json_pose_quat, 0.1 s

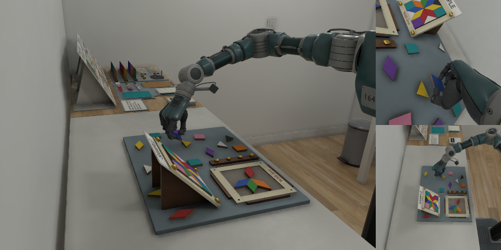R 541 -350 862, 1 -1 -100, 77 63 1, 11, tips 18 28 107, 18 65 108, 6 44 67, -9 40 60, -21 39 54. Base. Camera 812 570 1287, -30 -88 -37, -95 31 2
{"arm": {"position": [0.541, -0.350, 0.862], "rotation": [0.006, 0.428, 0.904, 0.000], "gripper": 0.011, "thumb": [0.018, 0.028, 0.107], "index": [0.018, 0.065, 0.108], "middle": [0.006, 0.044, 0.067], "ring": [-0.009, 0.040, 0.060], "little": [-0.021, 0.039, 0.054]}, "base": [0.000, 0.000, 0.000]}

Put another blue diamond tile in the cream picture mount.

{"arm": {"position": [0.517, -0.307, 0.866], "rotation": [0.006, 0.364, 0.931, 0.001], "gripper": 0.000, "thumb": [0.018, 0.031, 0.105], "index": [0.018, 0.060, 0.106], "middle": [0.006, 0.045, 0.065], "ring": [-0.010, 0.041, 0.058], "little": [-0.021, 0.040, 0.052]}}
